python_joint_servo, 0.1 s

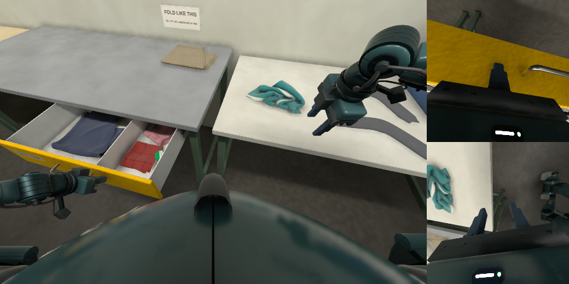R joints 100 68 -97 121 -96 83 -36, 426 -282 1002, 22 0 -98, -98 1 -22, 50. L joints 89 84 -140 108 -151 15 56, 371 412 760, 51 -15 -85, 25 97 -2, 0. Torso joints 407. Base. Head 0 52. Camera 104 0 1327, 61 0 -79, 0 -100 0
right.servo_j([1.752, 1.183, -1.698, 2.109, -1.667, 1.442, -0.632])
right.gripper.move(0.050)
left.servo_j([1.547, 1.470, -2.449, 1.889, -2.642, 0.254, 0.977])
left.gripper.move(0.000)
torso.move(0.407)
base.move(0.000, 0.000, 0.000)
head.move(-0.001, 0.909)

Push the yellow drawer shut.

right.servo_j([1.745, 1.182, -1.701, 2.107, -1.673, 1.436, -0.631])
left.servo_j([1.396, 1.378, -2.262, 1.813, -2.530, 0.266, 0.919])
torso.move(0.410)
